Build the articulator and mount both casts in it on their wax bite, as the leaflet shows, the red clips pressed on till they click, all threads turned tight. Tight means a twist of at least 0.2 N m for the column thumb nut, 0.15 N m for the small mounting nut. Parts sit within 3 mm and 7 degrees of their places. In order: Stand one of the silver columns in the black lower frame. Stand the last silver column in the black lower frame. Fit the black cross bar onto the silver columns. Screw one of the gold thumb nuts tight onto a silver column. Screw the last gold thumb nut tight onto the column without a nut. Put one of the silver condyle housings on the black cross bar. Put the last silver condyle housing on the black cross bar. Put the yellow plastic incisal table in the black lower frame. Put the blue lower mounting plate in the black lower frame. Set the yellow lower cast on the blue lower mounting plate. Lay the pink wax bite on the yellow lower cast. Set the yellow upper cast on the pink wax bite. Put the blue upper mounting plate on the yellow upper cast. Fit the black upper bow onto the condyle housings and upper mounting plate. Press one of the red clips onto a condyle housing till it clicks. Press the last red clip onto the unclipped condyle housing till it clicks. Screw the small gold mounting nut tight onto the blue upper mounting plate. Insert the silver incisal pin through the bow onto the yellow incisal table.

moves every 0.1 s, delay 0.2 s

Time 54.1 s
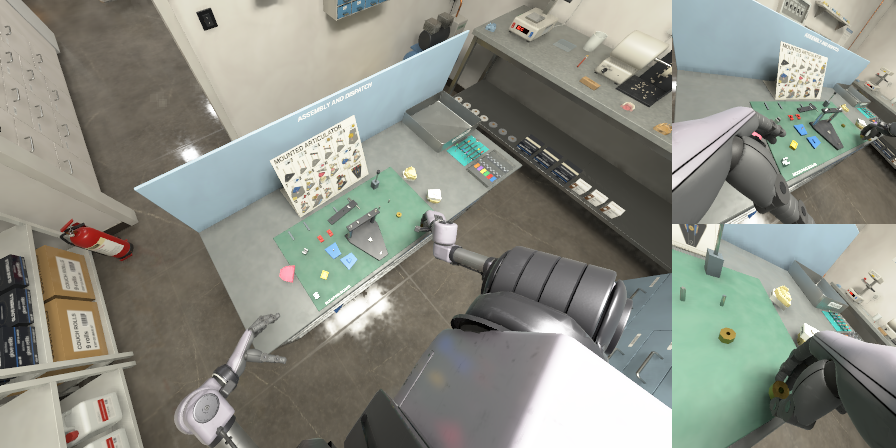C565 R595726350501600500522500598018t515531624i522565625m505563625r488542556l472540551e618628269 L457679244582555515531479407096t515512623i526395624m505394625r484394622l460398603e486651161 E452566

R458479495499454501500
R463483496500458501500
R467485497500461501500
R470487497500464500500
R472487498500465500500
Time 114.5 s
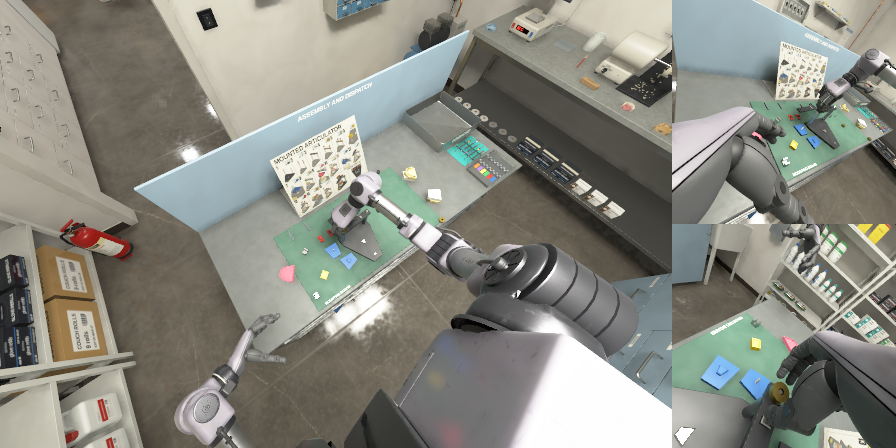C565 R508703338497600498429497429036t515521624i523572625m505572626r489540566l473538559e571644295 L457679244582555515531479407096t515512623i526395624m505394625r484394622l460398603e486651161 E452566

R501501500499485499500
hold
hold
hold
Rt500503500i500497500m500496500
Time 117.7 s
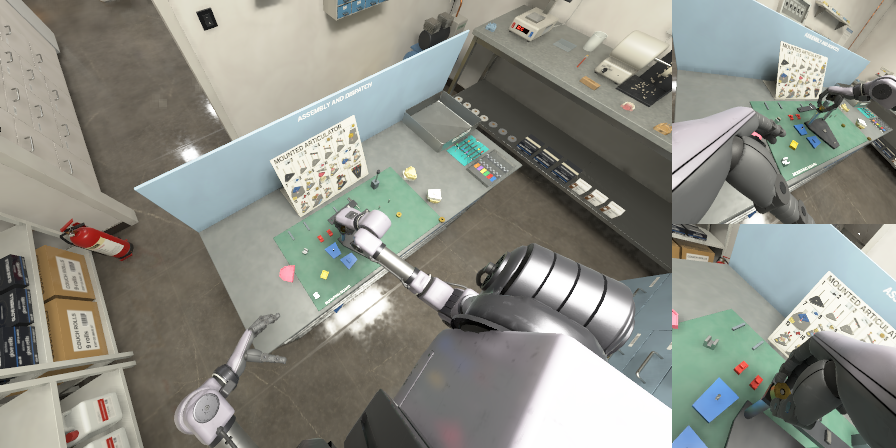C565 R507703337497600502428497570018t514530624i522563625m505564626r488542556l472540551e578650258 L457679244582555515531479407096t515512623i526395624m505394625r484394622l460398603e486651161 E452566

R500501500501521499500
hold
hold
hold
hold
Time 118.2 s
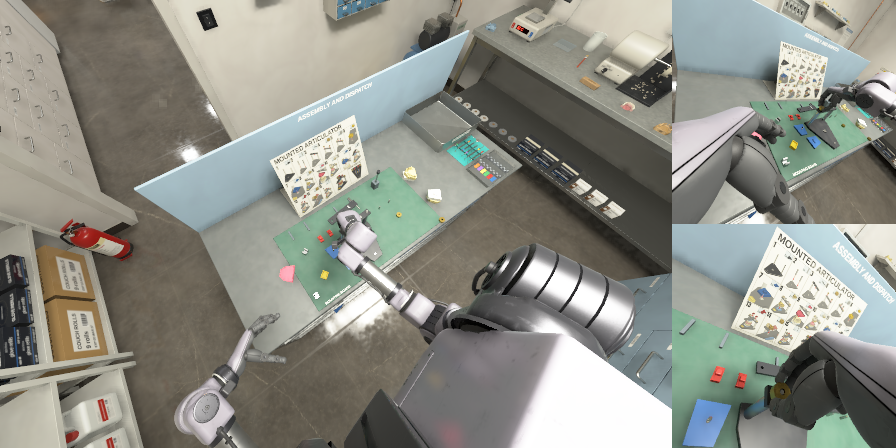C565 R507703338498600504473496596018t515530624i522563625m505564625r488543556l472540551e565652249 L457679244582555515531479407096t515512623i526395624m505394625r484394622l460398603e486651161 E452566

hold
R501501500
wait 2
Rt501508498i500497499m500495498
Rt499500500i500499500m500500501
Rt500499500i500501500m500501500
hold
Rt500499500i500501500m500501500
Ri500501500m500501500
Rt500495500i500505500m500505500
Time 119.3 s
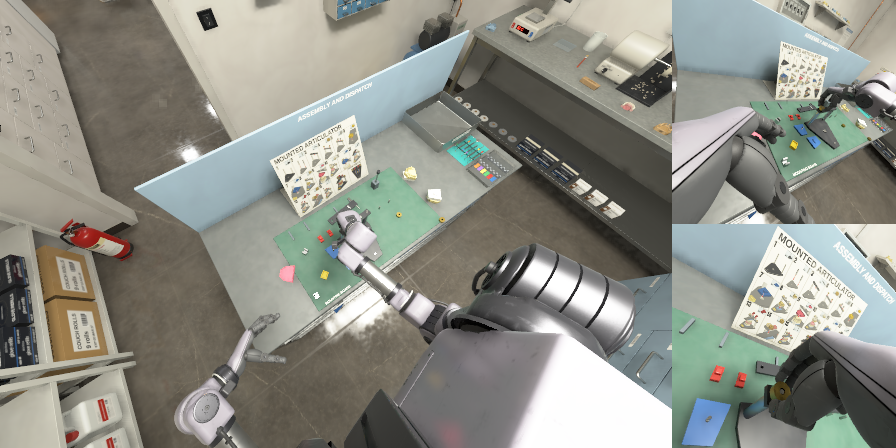C565 R507704338499600504473496596022t515528624i522565625m505566626r488543556l472540551e565652249 L457679244582555515531479407096t515512623i526395624m505394625r484394622l460398603e486651161 E452566

Rt500493500i501508500m500507499r500498504l500499504
Rt500495500r500499505
Rt500497500i500503500m500503500r500499505l500499504
Rr500499506l500499505
hold
Rr500499504l500499504
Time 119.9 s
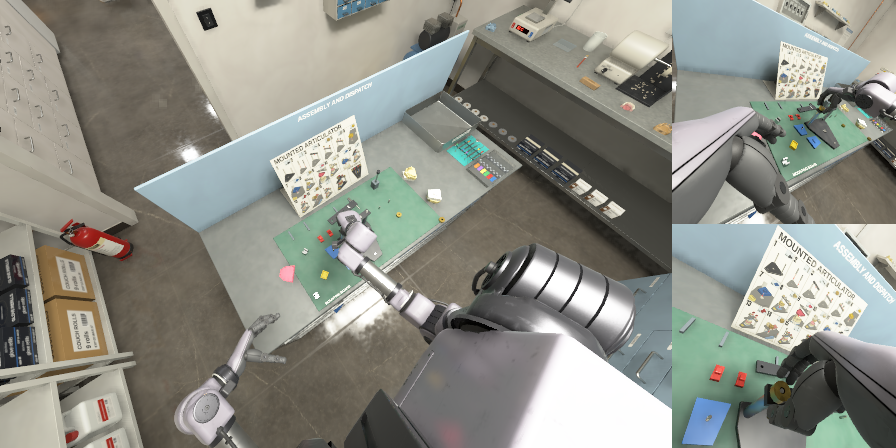C565 R507704338499600504473496596036t515522624i523573625m505573625r488542561l473539555e565652249 L457679244582555515531479407096t515512623i526395624m505394625r484394622l460398603e486651161 E452566

hold
R500500500500496500500
R500500499500487500500
R501499500500474500500
R501498500500461500500
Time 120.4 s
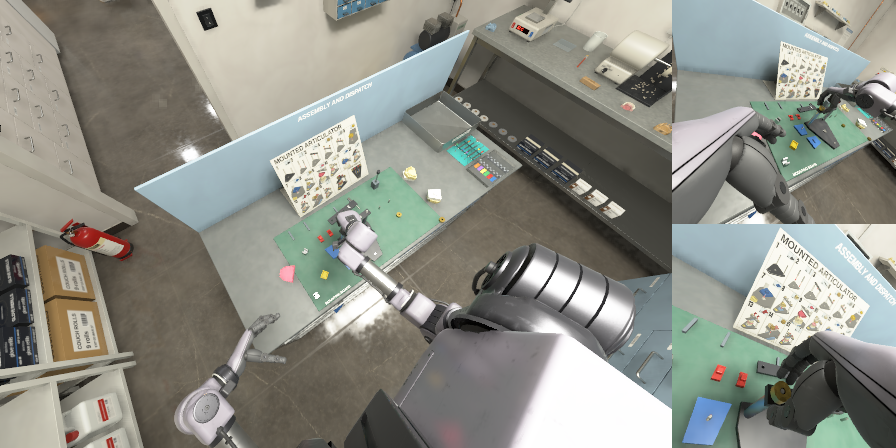C565 R507704338499600503471496596036t515522624i523572625m505573625r489540566l473538559e565652249 L457679244582555515531479407096t515512623i526395624m505394625r484394622l460398603e486651161 E452566

R501498500500453500500
R501499500500449500500
R501499501499448501500
R501498502499448501500
R501498502499448501500
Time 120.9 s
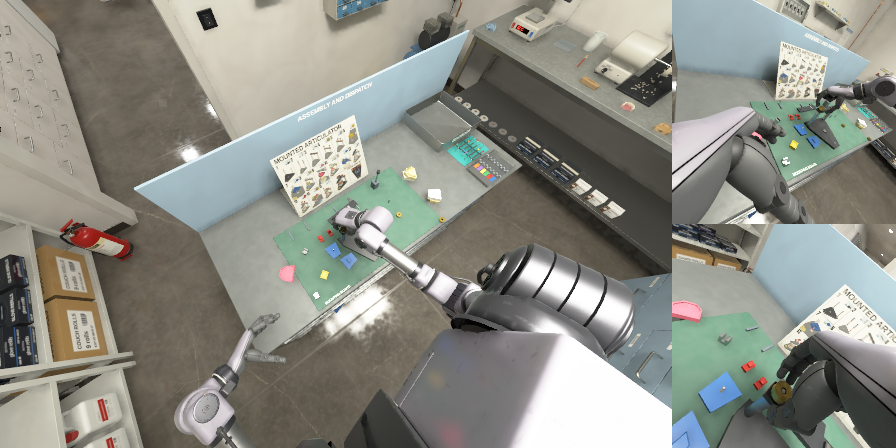C565 R507704337498600502412497548036t515522624i523572625m505573625r489540566l473538559e581649262 L457679244582555515531479407096t515512623i526395624m505394625r484394622l460398603e486651161 E452566

R500498502499448501500
R500498502499449500500
R499499501499449500500
R499500500499448500500
R500500500499448500500
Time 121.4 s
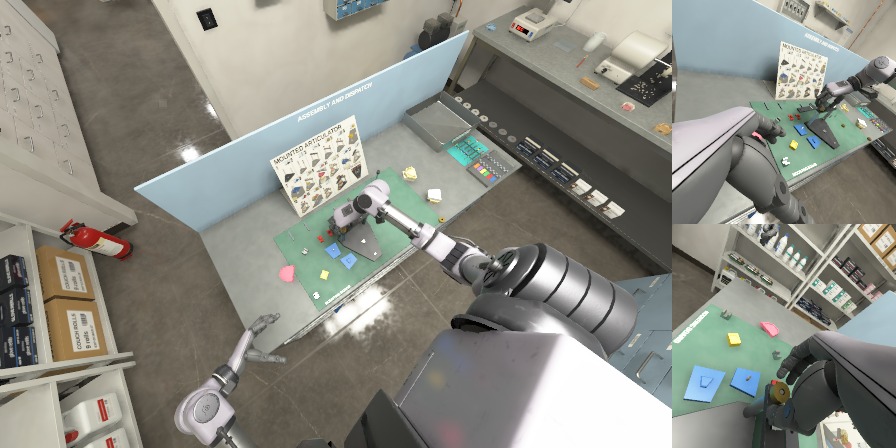C565 R508703338497600500409497459036t515522624i523572625m505573625r489540566l473538560e582644288 L457679244582555515531479407096t515512623i526395624m505394625r484394622l460398603e486651161 E452566

R500500500498455499500
R500500501499467499500
R500501501499479499500
hold
hold
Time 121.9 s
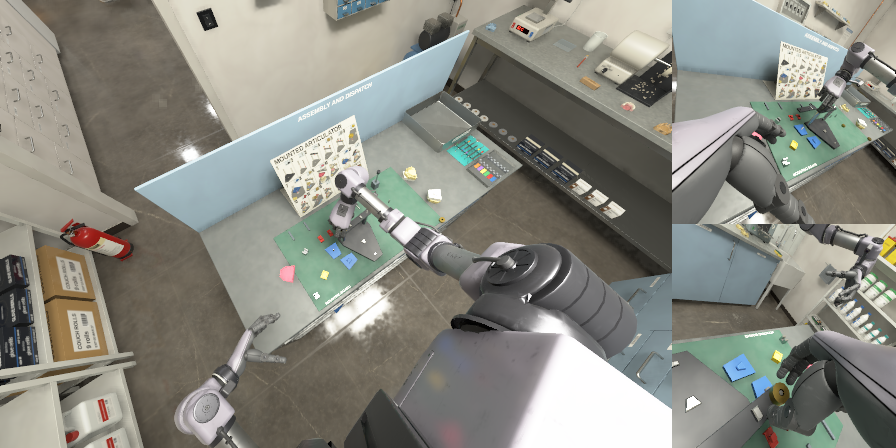C565 R508703338497600497462496408036t515522624i523572625m505573625r489540566l473538560e559643298 L457679244582555515531479407096t515512623i526395624m505394625r484394622l460398603e486651161 E452566

hold
hold
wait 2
R500499501
hold
hold
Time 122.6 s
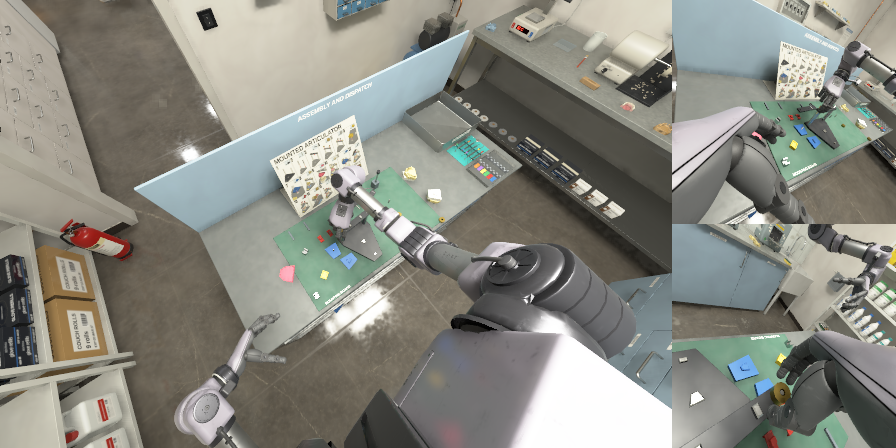C565 R508703338499600496466496406036t515522624i523572625m505573625r489540566l473538560e556643298 L457679244582555515531479407096t515512623i526395624m505394625r484394622l460398603e486651161 E452566

hold
Rt500501500i500499500m500498500
Rt500504500i500496500m500495500
Rt500508500i499493500m500491500
Rt500510500i499490500m500495500
Rt500503500i500496500m500495500
Rt500498500i500496500m500496500
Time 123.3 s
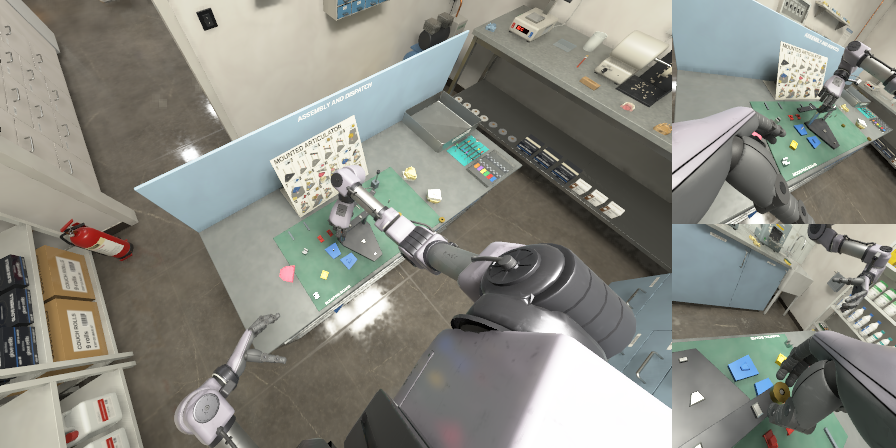C565 R508703338499600496466496406028t515525624i522569625m505568625r489540566l473538560e556643299 L457679244582555515531479407096t515512623i526395624m505394625r484394622l460398603e486651161 E452566

Rt501504499i500498499m500496499
Rt501512497i500495499m500495498r500500497l500500498
Rm500495497
Rr500500497l500500497
Rt501511497i500494498m500493497r500500497
Rm500493498l500500498
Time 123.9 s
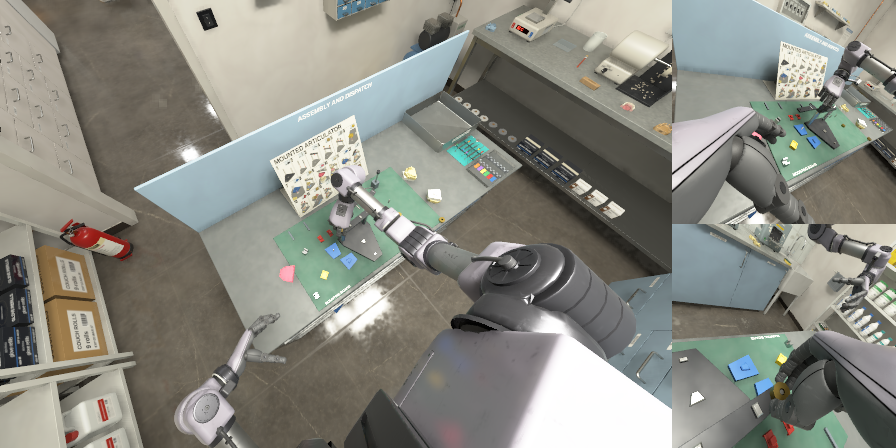C565 R508703338499600496466496406020t515529624i522564625m505564625r489540563l473538557e556643299 L457679244582555515531479407096t515512623i526395624m505394625r484394622l460398603e486651161 E452566

R499500500500501500500t501512497r500500497l500500498
R500500500500508500500
R500500500500518500500r500501497l500500498
R500500499501533500500t501513496i499494498m500493497l500501498
R499500499501544500500t501514496i499493498m500492497r500501498l500501498
R500500498500550500500t501515496i499492498r500501498l500501498
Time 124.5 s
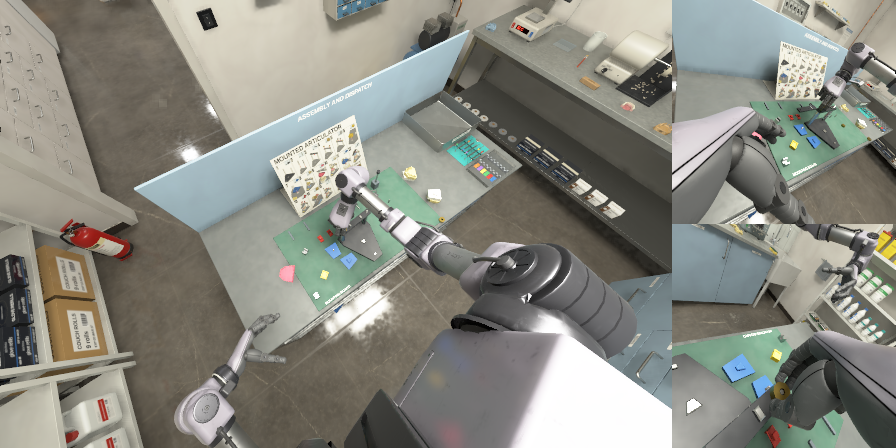C565 R508703338499600496450496413019t515529624i522563625m505563625r488541558l473538554e560643298 L457679244582555515531479407096t515512623i526395624m505394625r484394622l460398603e486651161 E452566

R499499499500551501500t502516495m500491496l500501498
R499499500500552501500r500501499
R499499500501551501500l500501499
R499499500501551501500
R499500500501552501500
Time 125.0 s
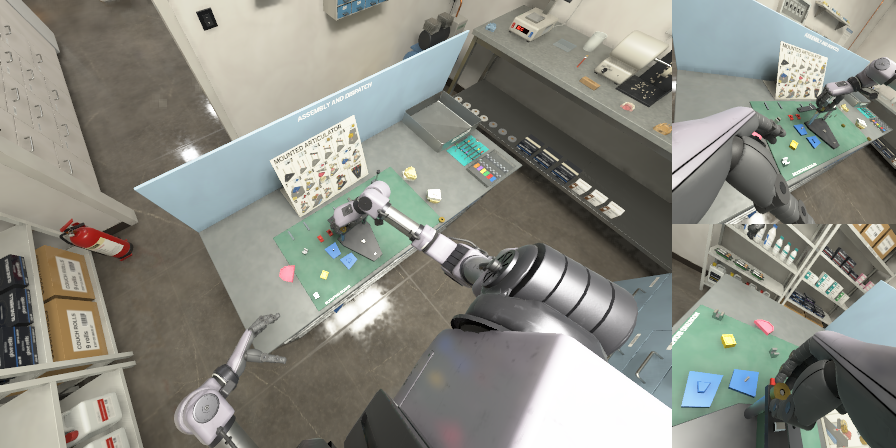C565 R507703338498600498401497484019t515529624i522563625m505563625r488543556l472539551e583644287 L457679244582555515531479407096t515512623i526395624m505394625r484394622l460398603e486651161 E452566

R499500500501552500500
R499500499502551500500
R498500500502551499500
R498500500501549499500
R499501500501540499500
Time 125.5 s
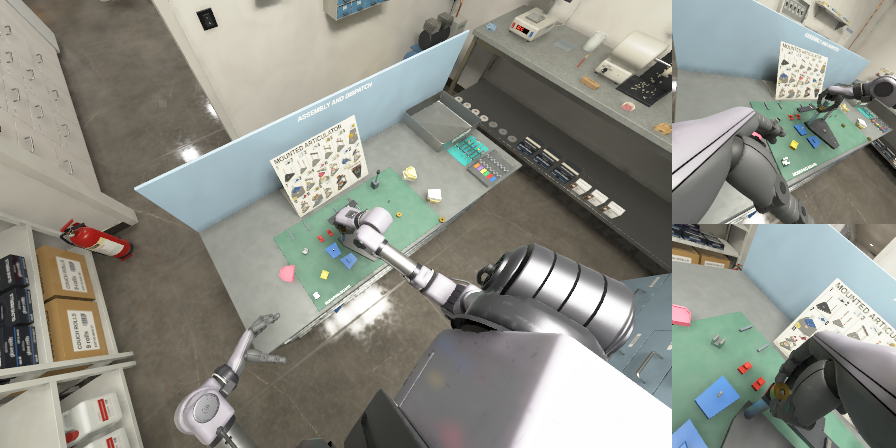C565 R507703338497600501422497562019t515530624i522563625m505563625r488543556l472540551e580650261 L457679244582555515531479407096t515512623i526395624m505394625r484394622l460398603e486651161 E452566

R500501500501528499500
R500501500501515499500
hold
R501501500500501499500
hold
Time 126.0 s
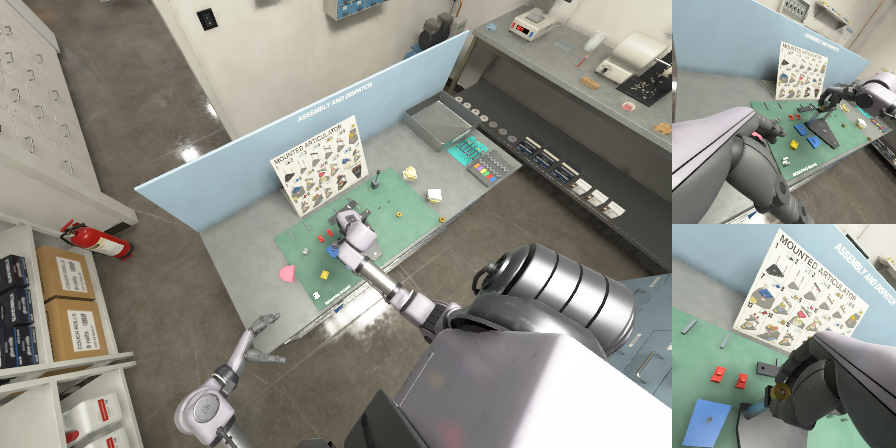C565 R506704338498600504472496596019t514530624i522562625m505563625r488543556l472540551e565652249 L457679244582555515531479407096t515512623i526395624m505394625r484394622l460398603e486651161 E452566

hold
Rt502512497i500495498m500494498
Rt501504499i500498499m500498499
Rt500499500i500501500m500501500
hold
Rt500499500i500501500m500501500
Ri500501500m500501500
Rt500497500i500503500m500503500
Rt500493500i501508500m500507500r500499503l500499502
Rm500506500r500498506l500499504
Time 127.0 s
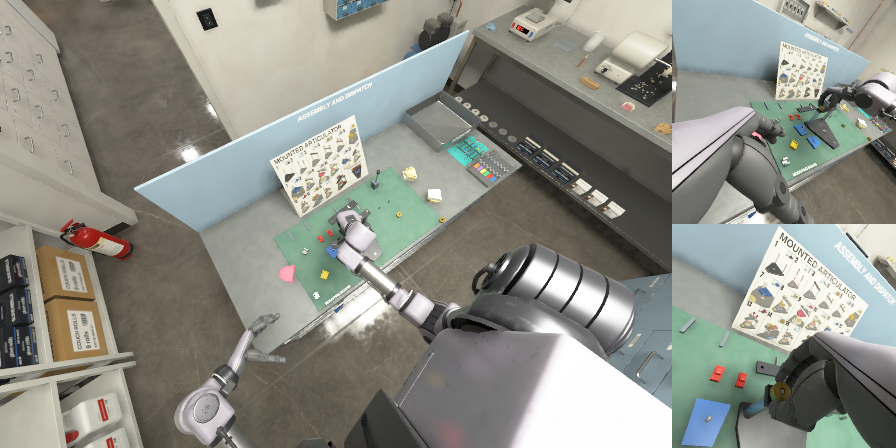C565 R507704338499600504472496596023t515527624i522565625m505566625r488543556l472540551e565652249 L457679244582555515531479407096t515512623i526395624m505394625r484394622l460398603e486651161 E452566

Rt500496500r500497507l500499504
Ri500501500r500499506l500499505
Rr500500504l500499504
R500500500500499500500r500500503l500499504
R500500500500491500500
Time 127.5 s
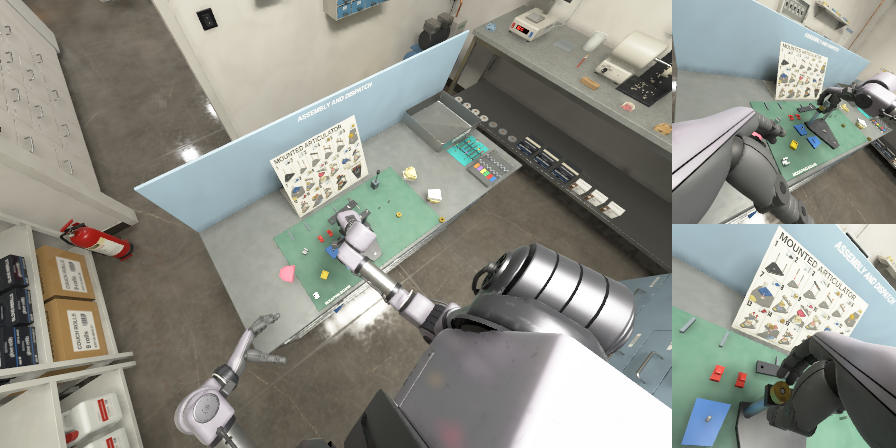C565 R507704338499600504472496596036t514521624i523572625m505572625r489540564l473538556e565652249 L457679244582555515531479407096t515512623i526395624m505394625r484394622l460398603e486651161 E452566

R500499500500481500500
R501498500500468500500
R500498500500457500500
R501498501500449500500
R501498501499448501500
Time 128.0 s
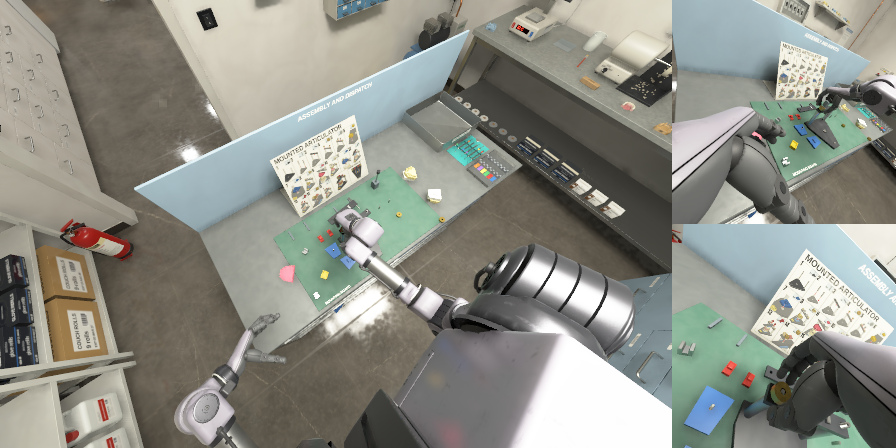C565 R507704338499600503442497582036t514521624i523572625m505572625r489540566l473537559e571651252 L457679244582555515531479407096t515512623i526395624m505394625r484394622l460398603e486651161 E452566

R501498501499447501500
R501498502499448501500
R501498502499448501500
R500499502499448500500
R500499501499448500500
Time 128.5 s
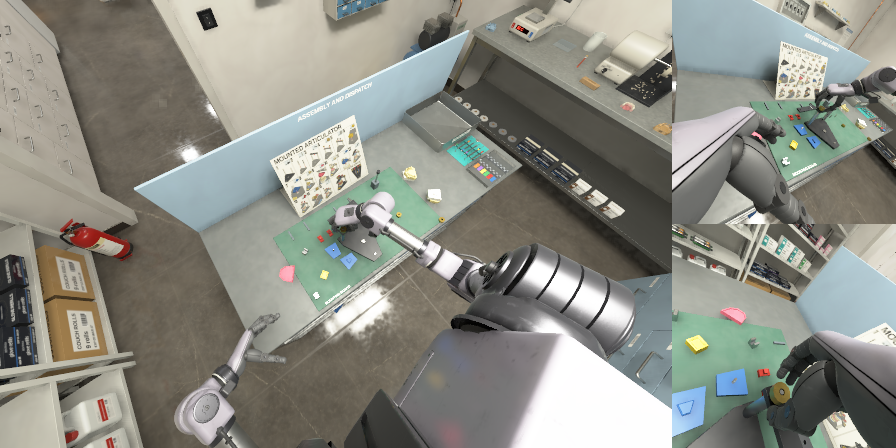C565 R507703338497600501401497513036t514521624i523572625m505572625r489540566l473537559e586646276 L457679244582555515531479407096t515512623i526395624m505394625r484394622l460398603e486651161 E452566

R499499500498449500500
R500499501498449500500
R499499501499450500500
R500500501499459499500
R500501500499472499500
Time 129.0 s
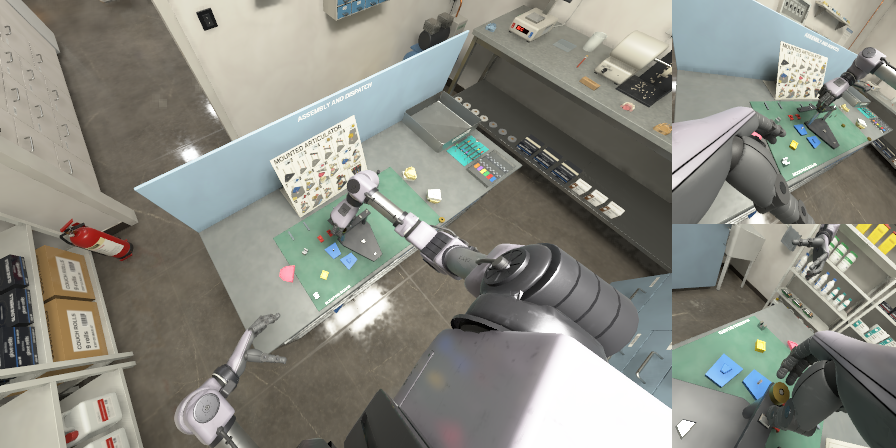C565 R507703338497600498436496423036t514521624i523572625m505572625r489540566l473537559e570644295 L457679244582555515531479407096t515512623i526395624m505394625r484394622l460398603e486651161 E452566

R500501500499485499500
hold
hold
hold
Rt501503500i500498500m500496500
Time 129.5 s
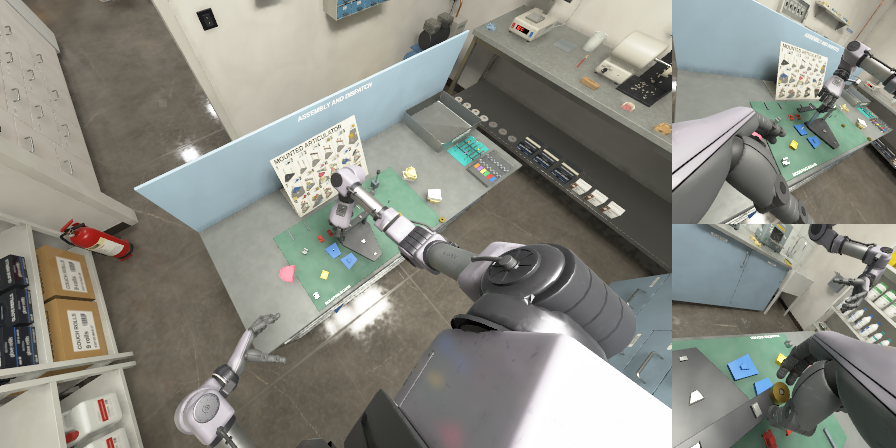C565 R507703338498600496467496406036t514521624i523572625m505572625r489540566l473537559e555643299 L457679244582555515531479407096t515512623i526395624m505394625r484394622l460398603e486651161 E452566

Rt501506500i499494500m500493500
Rt500509500i499491500m500490500
Rt500509500i500496500m500495500
Rt500503500i500496500m500495500
Ri500499500m500498499
Rt501507498i500495499m500495498r500500498l500500498
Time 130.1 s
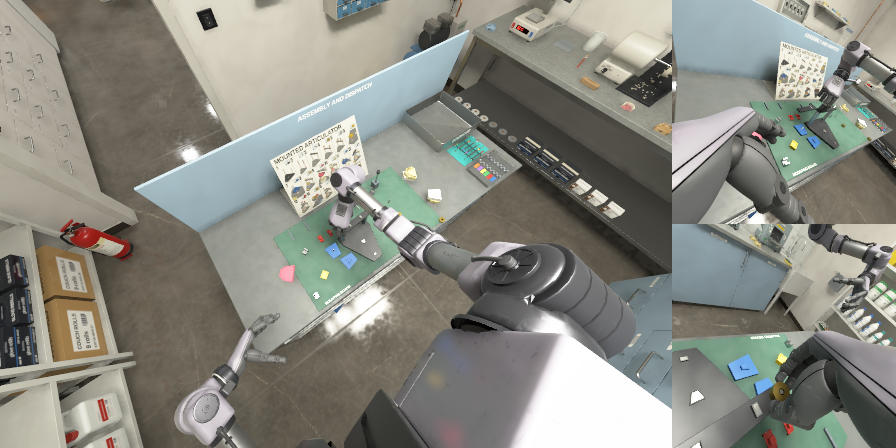C565 R507703338498600496467496406021t515528624i522564625m505563625r489540566l473538559e555643299 L457679244582555515531479407096t515512623i526395624m505394625r484394622l460398603e486651161 E452566

Rt501514496i499493498m500492497r500500497
Rt501516495m500492496l500500497
Rt502517495i499492497m500491496r500500497
Rr500500497l500500498
Ri499492498m500491497l500500498
R500500500500505500500r500500497l500500498
R500500500500513500500
R500500499500526500500r500501497l500501498
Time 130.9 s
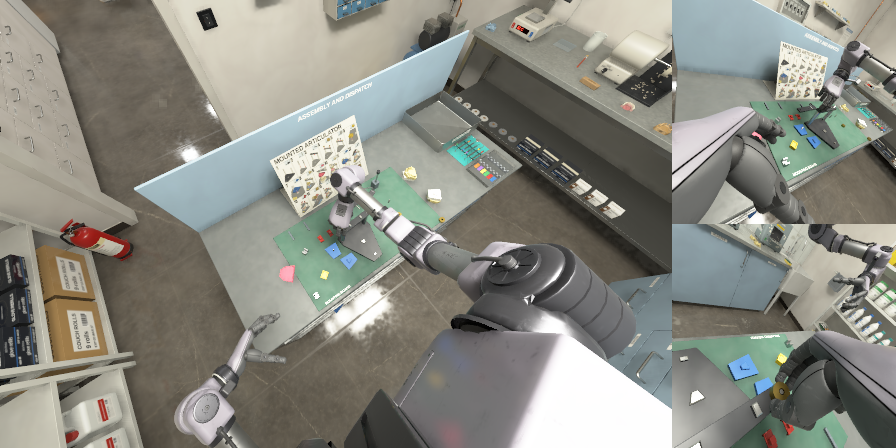C565 R507703338498600496467496406019t515529624i522563625m505563625r489540561l473538555e555643299 L457679244582555515531479407096t515512623i526395624m505394625r484394622l460398603e486651161 E452566

R500500499500540500500
R500500499500548500500
R500500499500551500500r500501499l500501498
R500499499501552501500
R500499499501552501500
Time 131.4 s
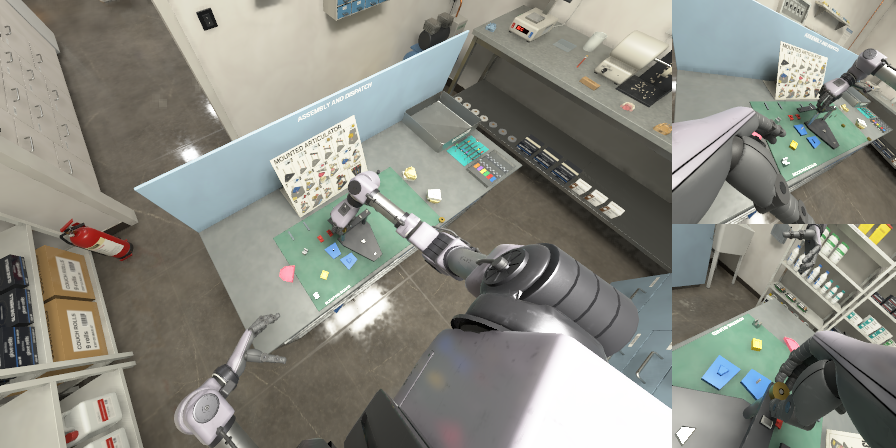C565 R507703338498600497424497435019t515529624i522563625m505562625r488541557l473538553e572644294 L457679244582555515531479407096t515512623i526395624m505394625r484394622l460398603e486651161 E452566

R499500500501551501500r500501499l500501499
R499500500501553501500
R499500499501553501500
R499500499501552500500
R498500499501552500500
